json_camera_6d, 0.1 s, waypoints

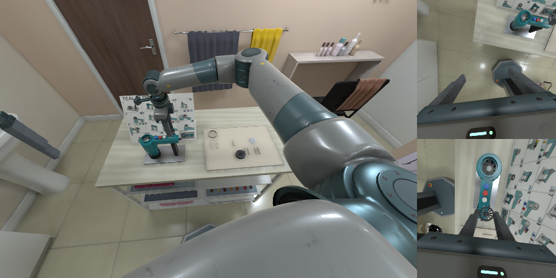R -197 -44 710, 0 62 79, -8 -78 62, 44. L -465 59 343, 0 62 79, 91 -32 25, 128. Base. Head -24 52. Camera 1582, 0 -61 -79
{"right": {"position": [-0.197, -0.044, 0.710], "rotation": [-0.997, 0.059, -0.047, -0.075, -0.784, 0.616], "gripper": 0.044}, "left": {"position": [-0.465, 0.059, 0.343], "rotation": [-0.405, -0.721, 0.562, 0.914, -0.318, 0.250], "gripper": 0.128}, "base": [0.000, 0.000, 0.000], "head": [-0.416, 0.905]}

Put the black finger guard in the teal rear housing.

{"right": {"position": [-0.287, -0.036, 0.695], "rotation": [-0.997, 0.055, -0.053, -0.076, -0.788, 0.611], "gripper": 0.034}, "left": {"position": [-0.465, 0.059, 0.343], "rotation": [-0.405, -0.722, 0.561, 0.914, -0.319, 0.250], "gripper": 0.128}, "base": [0.000, 0.000, 0.000], "head": [-0.404, 0.904]}
